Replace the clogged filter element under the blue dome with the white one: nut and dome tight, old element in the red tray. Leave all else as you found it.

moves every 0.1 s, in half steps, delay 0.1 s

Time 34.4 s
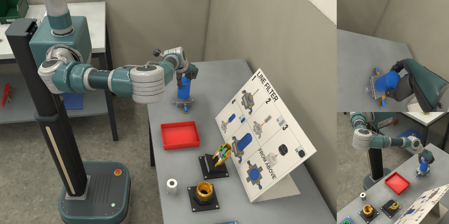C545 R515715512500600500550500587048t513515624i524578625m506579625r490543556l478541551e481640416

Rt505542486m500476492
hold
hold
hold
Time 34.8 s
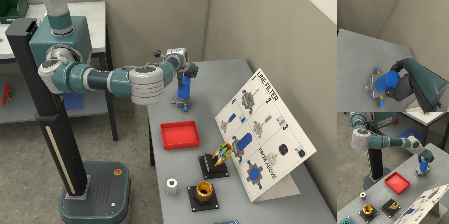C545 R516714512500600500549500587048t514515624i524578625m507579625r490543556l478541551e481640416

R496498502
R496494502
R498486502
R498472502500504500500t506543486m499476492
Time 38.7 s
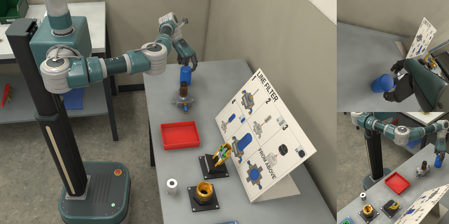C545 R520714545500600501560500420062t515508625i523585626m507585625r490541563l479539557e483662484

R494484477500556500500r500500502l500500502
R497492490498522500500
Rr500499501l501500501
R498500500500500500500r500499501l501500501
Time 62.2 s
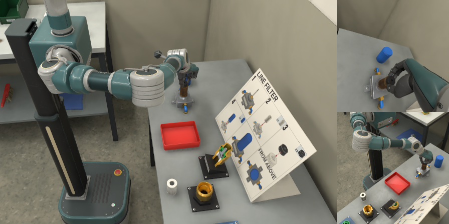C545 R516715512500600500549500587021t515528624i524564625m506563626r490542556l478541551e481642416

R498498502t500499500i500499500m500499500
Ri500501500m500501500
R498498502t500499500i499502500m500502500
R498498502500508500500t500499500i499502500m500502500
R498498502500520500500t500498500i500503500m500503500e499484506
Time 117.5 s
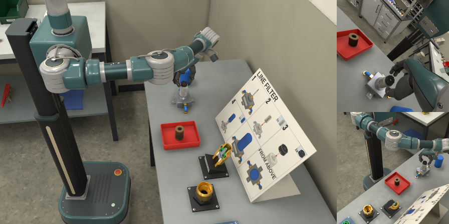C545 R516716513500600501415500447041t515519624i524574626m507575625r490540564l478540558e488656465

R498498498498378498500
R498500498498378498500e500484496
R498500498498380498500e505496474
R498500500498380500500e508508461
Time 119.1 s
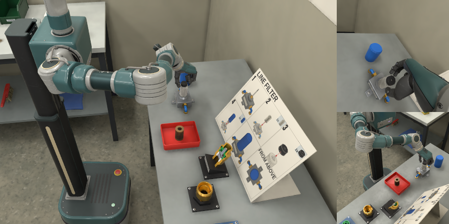C545 R515716513500600499567501575041t515519624i524574626m507575625r490540566l479540559e482641418

R502500502502438502500e493494487
R502498502502464500500
hold
R498500502
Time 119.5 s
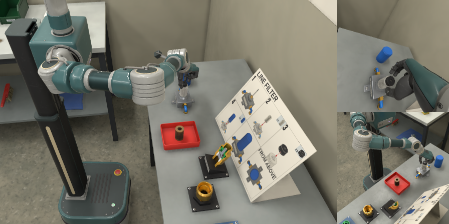C545 R516715513501600500548500588041t515519624i524574626m507575625r490540566l479540559e481641417

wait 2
Rt500501500i500498500m500499500
Rt500507500i500492500m500493500
Rt500512500i500487500m500488500
Rt500512500i500487500m500488500
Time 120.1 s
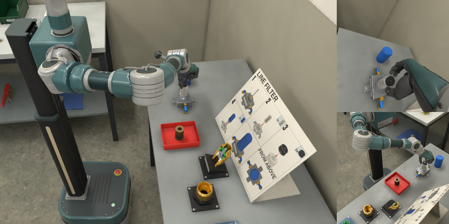C545 R516716513500600500549500587032t515523624i524569626m507570625r490540566l479540559e481641417

Rt500499500i500493500m500494500
Rt500504499i499496499m500499499
Rt501516496i498492497m499494497r500500498l500500499
Rt502527491i497488495m499490495r500500497l500500497
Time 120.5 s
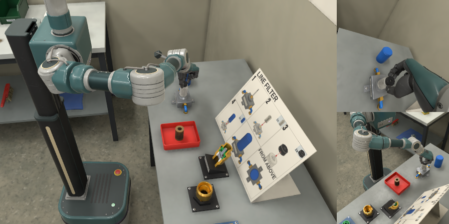C545 R516716513500600500549500587023t515525625i524563626m507564625r490540565l479540559e481641417

Rt503531488i497485494m499488494r500500497
R498500502500520500500t503529489r500500497l501500498e502510500
R498500502500548500500t503529489i498483494m500486494r500500497l501501498e505534494
R498500502500566500500t503529490l501501498e508556497
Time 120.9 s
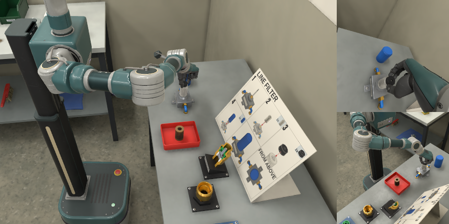C545 R516716513500600500557500582021t515527624i524563626m506564625r490540562l479540556e482643416

R498500502500580500500r500500497l500500498e515556516
R498500502498596500500l500500498
R498500504498608500500r500501497l500500498
R496500504500612500500
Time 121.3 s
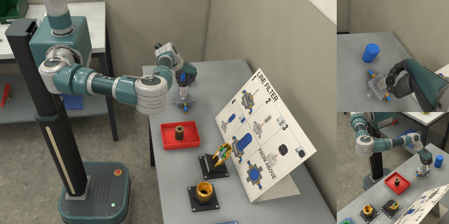C545 R516716512500600500594500535021t513527624i525562626m507564625r490540559l479540553e486651424

R496500504500614500500t506530489l500501498
R496500504498614500500e518500604
R496500504498614500500t508530489r500501499e511496608
R496498504498612502500e502468603
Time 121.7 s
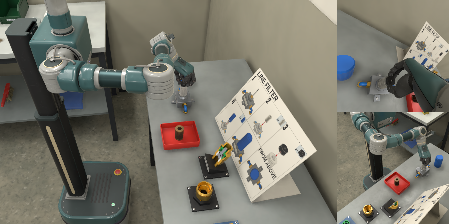C545 R516716512500600501585500447021t513527624i525562625m507564625r490541557l478541551e489652444

R496498504498612502500
R496498504498614500500t508530489r499502499
R496498504500614500500e496532562
R496498504502612502500e494508560
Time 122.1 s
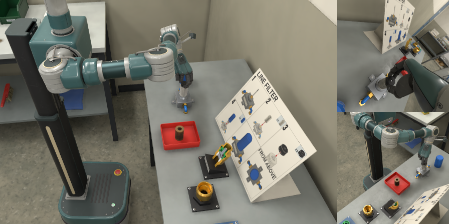C545 R516716512501600500530499405021t514527624i525562626m507564625r490543556l478541551e489653460

R498498504502612502500e491492549
R498498504500614500500e492494541
R498498504500614500500
R498498504502614500500
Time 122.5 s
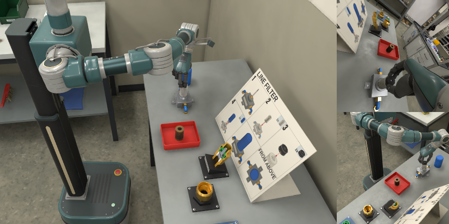C545 R516716512500600499452499413021t515527624i526562626m507564625r490543556l478541551e488653468

R498498502502612500500
R498498502502612500500
R498498502500614500500
R498498502500614500500t509529490i495483494m498485494
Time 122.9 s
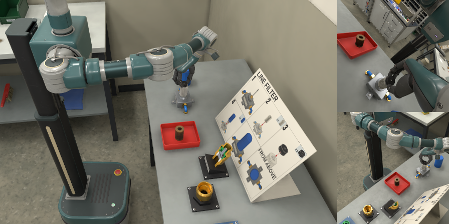C545 R516716512500600500403500474020t513528624i526562626m507564625r490543556l478541551e489658459

R498498502500590500500
R498498504502546500500t514528489
hold
Rt516529489m499484493
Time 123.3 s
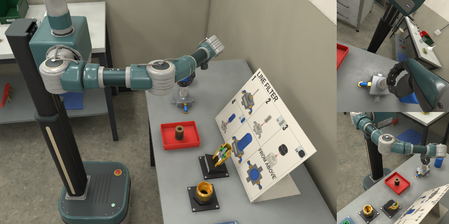C545 R516716512499600500403499524019t509528624i525561626m506565626r490543556l478541551e490659449

R497498506500502498500
hold
Rt517529489
hold
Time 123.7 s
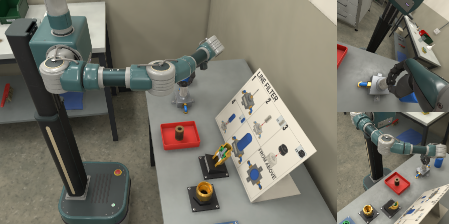C545 R516716512500600500403500525019t510528624i525561626m506564626r490543556l478541551e490659449

R497498506500526500500
R497500506500570500500
R497498506500580500500
R498498504500548500500t515530488i495483493
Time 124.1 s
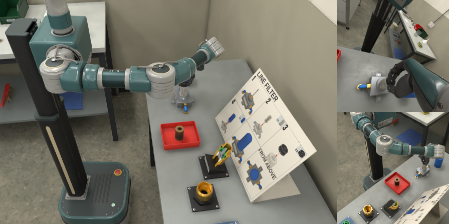C545 R516716512499600500417500556020t513528624i525561626m506565626r490543556l478541551e489659439

hold
Rt501523491i496485494m500481492
Rt490509497i498489496m500487495
R512498501500526496500i499489496m500489495
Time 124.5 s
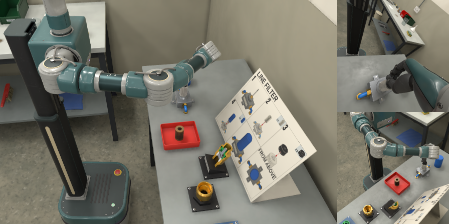C545 R514716513499600500421499562000t530550617i522555624m506557624r490543556l478541551e489659437

R514498497500570496500t489506498i499488496m499489495
R514498497500580496500t489505499i498489497m500490496
R514498499500548498500t489502500i498492497m500491496e488480459
R514500499500516498500t489497502i499495499m500492497
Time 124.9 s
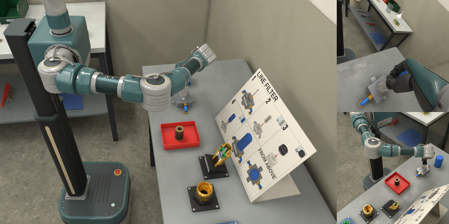C545 R514715513499600500451499587000t528549618i523553625m507560625r490543556l478541551e486656426

Rt488494503i500497499m499494498
Rt488491504i500498499m499495498
Rt488490504i500500499m499497498r500500501
Rt487482505i501507500m500505499l500500503
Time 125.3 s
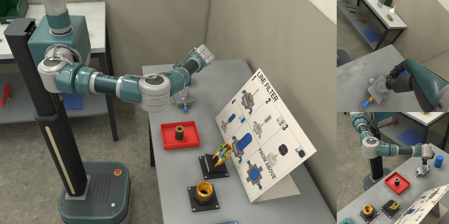C545 R514715513498600501454499589000t529549619i523556625m507559625r490543556l478541551e486656426

R515502495t489473506i501515501m500512500r500499505l501498507
Rt488470506i501517500m500514500r500498505l500499505
R515502493498492496500t486466506i500512500r500499504l500499503
R513506493498478496500t485465505r500500502l500500502
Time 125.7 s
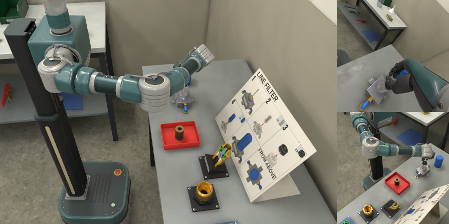C545 R514714513499600501454499589018t529539620i524571625m507572625r490542561l478540557e486655426

R508512497498454498500t482470502r500500502
R498504504498426500500t493495500r500500502l501500502
R492498503498408498500t500508500r500500502
R492498503500400498500t503511500
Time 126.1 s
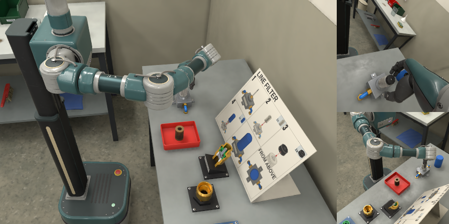C545 R517716512500600500424500565050t511510624i524574625m506574625r490542564l478540559e489658438

R494500501500398500500t503507500r500499501l500499501
R496500500498400500500r500499501
R498500500498400500500
R498498500498400498500r500499501
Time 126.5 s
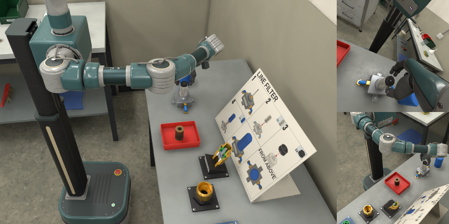C545 R516716513500600501400500491041t515519624i524574625m506574625r490541565l478539560e490658457

R496498500498420500500
R498498500496458500500
hold
hold
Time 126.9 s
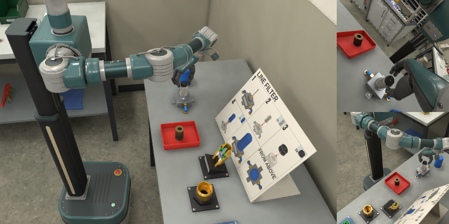C545 R516716513499600500410500456041t515519624i524574625m506574625r490540566l478539560e489657465

hold
R496500500
Rt500503500i500497500m500498500
Rt500508500i500491500m500492500
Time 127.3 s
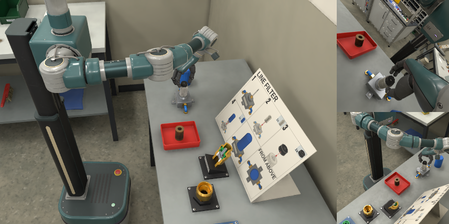C545 R516716513500600500410500456039t515519624i524574625m506574625r490540566l478539560e489657465

Rt500512500i500488500m500489500
Rt500511500i500488500m500489500
Rt500504500i500499499m500495500
Rt501505498i499495498m500499499
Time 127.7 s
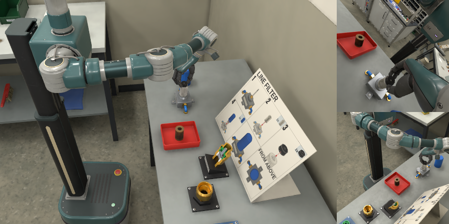C545 R516716513500600500410500456023t515527625i525565627m506564626r490540566l478539560e489657465

Rt502517495i498490497m499495497r500501498l501501498
Rt503526491i498486496m499490495r500500497
R496498500500506500500r500500497l501501497
R496498500500538500500t503525491i497485495m500489496r500500497
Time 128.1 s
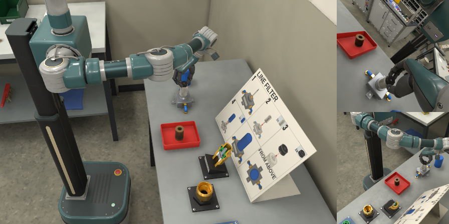C545 R516716513500600500408500460021t514528624i525564626m506563624r490540563l479540557e489657464

R496498500500574498500t503525491r500500497l501500498
R494498499502594500500t505528490i496484495m500488496r500500497l500500498
R494498501502592500500t509528490m499487495r500500497l500500498
R496498500500560500500l500500498
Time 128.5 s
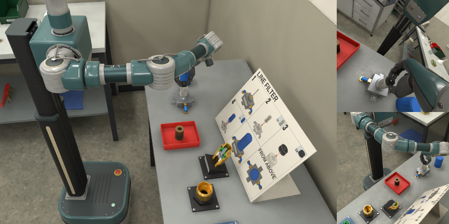C545 R516716513500600500401500514018t507529623i524562625m506562625r490540560l479540555e490659452

R496498500500524500500t515528490r500501497l500501498
hold
Rt519528490l500501498
Rt515521494i498490497m500492497r500501499
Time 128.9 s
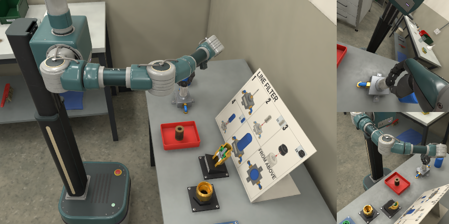C545 R516716513500600500403500524018t505529623i524562625m505562625r490542557l478541552e490659449

Rt505507499i499496499m500497499r500500501l501500500
R498496500t500499500i500501500m500501500l500499501
Rt500499500m500501500
Rt501499500i500502500m500502500
Rt501498500i500502500m500502500
R498498502t503495500i499506500m500506500r500500501l501500501
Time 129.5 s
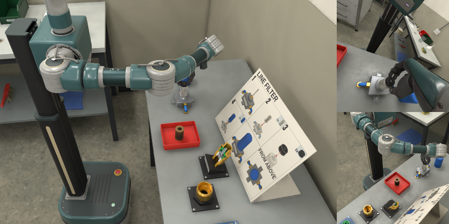C545 R516715512500600500403500524023t504527623i524565626m505564625r490541558l478540553e490659449

R496488502500494500500t507489501i499511500m500511500r500498503
R496478502500482500500t508487501i500514500m501515500r500498503l500500502
R498468504500456498500t506485501i500516500m501517500r500498503l501498503
R497466506500432498500t504486500i500515500m501515500r500500502l501498503
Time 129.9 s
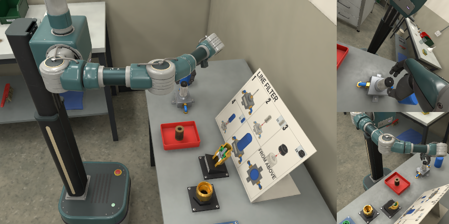C545 R516712512500600500400500510054t513512624i524581626m506581625r490539561l478539555e490657452

R497472510500414500500t502491500r500500502l501499503
R497484510498404500500r500500502e486458581
R497492508498398500500r500500502e483444575
R499492508498398498500r500501501l500500501e482446559
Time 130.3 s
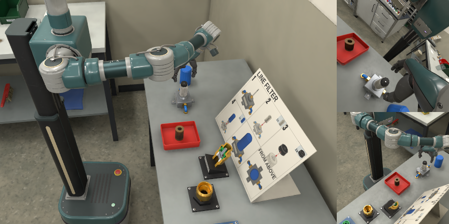C545 R516708514500600501416500446072t514503624i524590626m506590625r490539564l479538558e488648467

R497496508498398500500r500501501e486466537
R497498506500398500500r500501501l500501501e497484512
R499500508500398500500e503502490
R501500512500400500500e506510480
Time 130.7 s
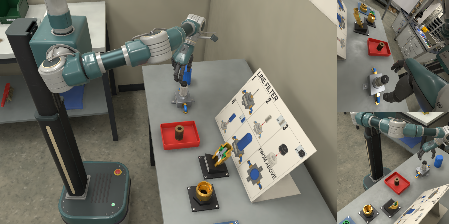C545 R516707515500600501473500404072t514503624i524590626m506590625r490540565l479539559e486643470

R500500518498400500500e506512478
R500500524500400500500e507508473
R501500534500400500500e506506478
R503502549500400500500e506516482
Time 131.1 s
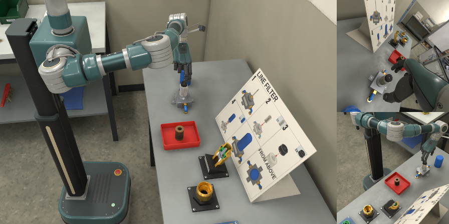C545 R517707519499600500536500407072t514503624i524590626m506590625r490540566l479539559e488645465

R507506571500398500500e505528492
R509510589500402500500e502532504
R510518598500414498500e500544518
R509526593502432498500e499556528
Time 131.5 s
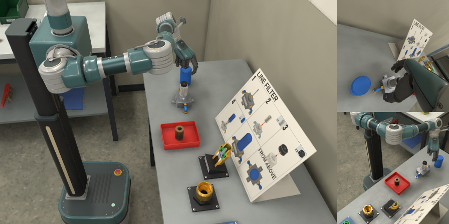C545 R519709535499600499588500453072t514503624i524590626m507590625r490540566l479539559e488651466

R507528571502456500500e499552526
R504522545502476500500
R502512520502490498500
R499502506502496498500
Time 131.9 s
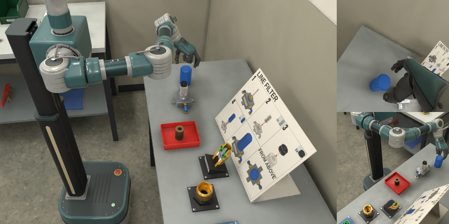C545 R520713548499600499598500480072t514503624i524590626m507590625r490540566l479539559e487658470

hold
hold
hold
hold
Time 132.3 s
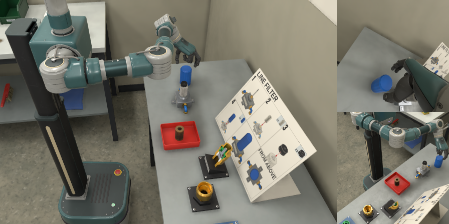C545 R520714548500600500598500481072t514503624i524590626m507590625r490540566l479539559e487658470

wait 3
R498510500t501503500i500497500m500497500
R496524500t501507500i500498500m500496500e500520502
R496542500t500501500i500500499m500498500e498548502
R496552500t500505500i500498500m500497500e496558500
R498544498t500499500i500499500m500501500
